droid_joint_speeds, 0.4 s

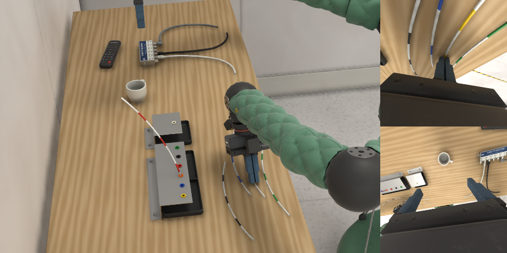R joints 100 36 -71 81 94 -116 48, 859 -220 298, 0 0 -100, 0 -100 0, 110. L joints 109 42 -111 123 96 -101 -2, 608 199 15, -8 42 -91, -98 -18 0, 2. Torso joints 454. Camera 838 1412 1101, -5 -80 -60, -99 10 -5

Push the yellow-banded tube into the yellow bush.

[0.00, 0.00, 0.00, 0.00, 0.00, 0.00, 0.00, 0.00, 0.05, 0.12, 0.12, 0.07, 0.03, 0.06, -0.17, 1.00, 0.000]
